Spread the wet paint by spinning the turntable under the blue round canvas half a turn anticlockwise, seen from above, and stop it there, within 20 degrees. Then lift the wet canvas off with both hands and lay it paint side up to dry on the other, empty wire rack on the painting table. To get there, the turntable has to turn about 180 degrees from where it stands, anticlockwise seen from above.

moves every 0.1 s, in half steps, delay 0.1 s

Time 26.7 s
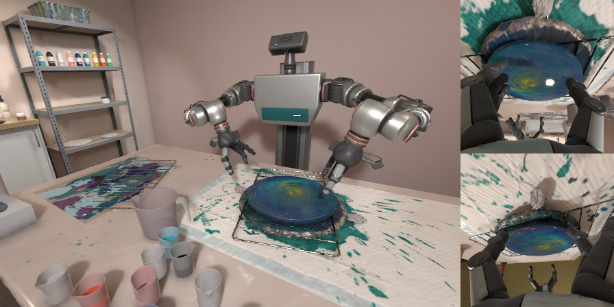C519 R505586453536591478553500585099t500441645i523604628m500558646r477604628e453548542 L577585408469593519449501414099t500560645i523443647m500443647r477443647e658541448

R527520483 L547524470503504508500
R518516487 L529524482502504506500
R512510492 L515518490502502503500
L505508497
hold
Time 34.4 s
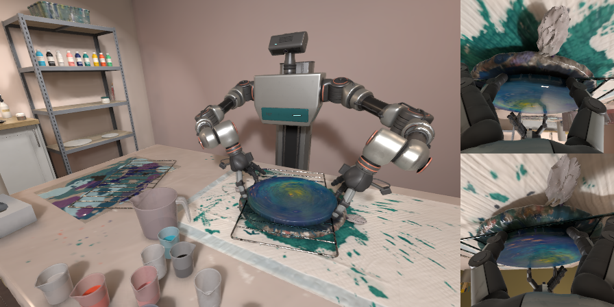C519 R515603440537591482545500589102t500438646i523604628m500558647r477604628e469554529 L582603407463591518456500410101t500560645i523396628m500441647r477397628e665550452

R511474495t500503498m500497499 L487476506
R512460496t500504498m500494500 L487458506
R512442496t500507500m500490502 L487440506t500499500m500501500
R512428496t500510501m500488502 L489430505t500499499m500502499
R512424496 L490426507t500498499m500503499
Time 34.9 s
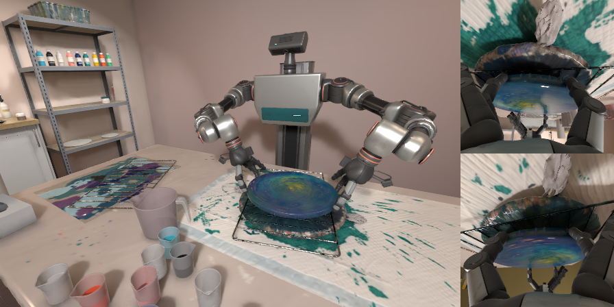C519 R516597439537591482545499589104t500439643i523604628m500561645r477604628e468550529 L582597407462591518456500410101t500560645i523396628m500441647r477397628e666547451

R510428498 L490428507t500495499m500506500
R510440498499498498500 L489440505t500493500m500509501
R512454496 L489456505t500491500m500512502
R512474496 L491476504
R512490496499500498500
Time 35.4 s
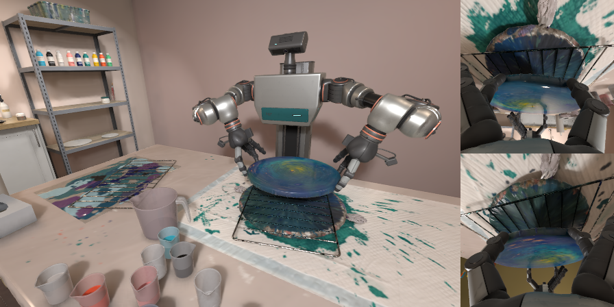C519 R515579439537591482544500590101t500441643i523604628m500560645r477604628e467542527 L582579407462591518456500410104t500561643i523396628m500439645r477397628e666541450

hold
hold
hold
B500496499
B499489496
B499480493
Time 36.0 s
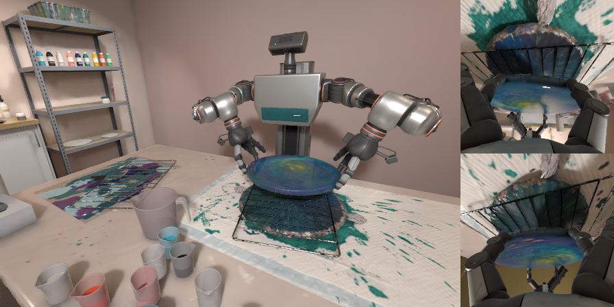C519 R515578440537591482545500589101t500442643i523604628m500560645r477604628e466542527 L581578407462591518456500410103t500559643i523396628m500439645r477397628e665541450

L485494510 B499472490
B498464488
R509496499 B499457486
B499451484
B499445481
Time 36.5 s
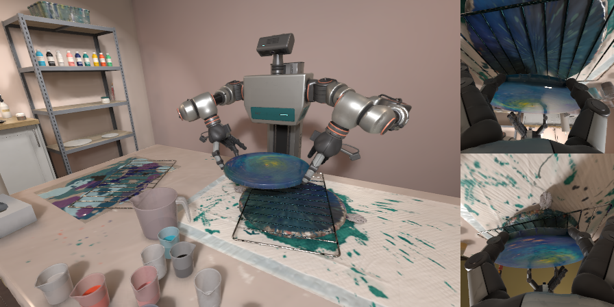C519 R493578453536591480548500587101t500442643i523604628m500560645r477604628e450541541 L558578417463591520452500412103t500559643i523396628m500439645r477397628e646541456

B500440479
B501436478
B502434478
B503431477
B505430476
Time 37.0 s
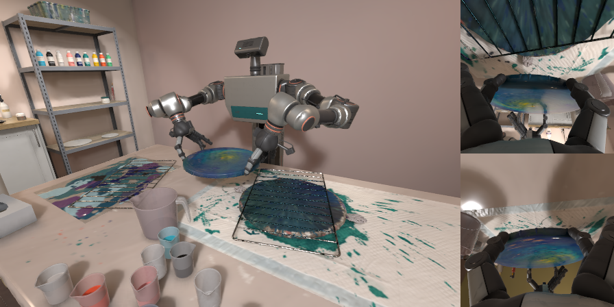C519 R452578478534591477555500583101t500442643i523604628m500560645r477604628e419541568 L514578437465591523445500416103t500559643i523396628m500439645r477397628e607541468

B506430476
B507431476
B508432477
B509435478
B510439479
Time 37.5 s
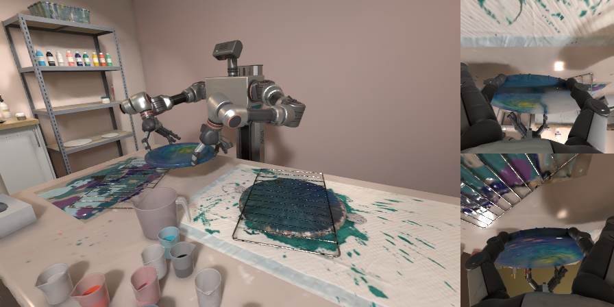C519 R408578507532591474563500578101t500442643i523604628m500560645r477604628e383541600 L466578461467591526438500422103t500559643i523396628m500439645r477397628e562541483

B510444481
B510450483
B509456484
B508462486
B507469489
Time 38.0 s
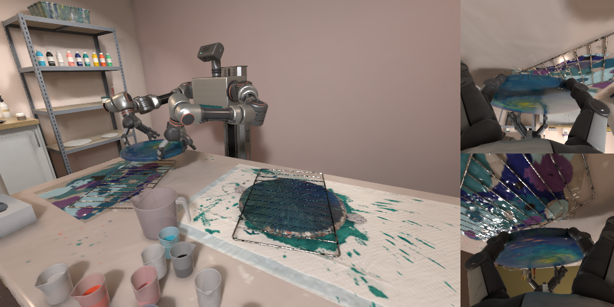C519 R376578529531591472568500573101t500442643i523604628m500560645r477604628e356541625 L430578479469591528433500426103t500559643i523396628m500439645r477397628e525541496

B505477492
B504485495
B502493498
hold
hold
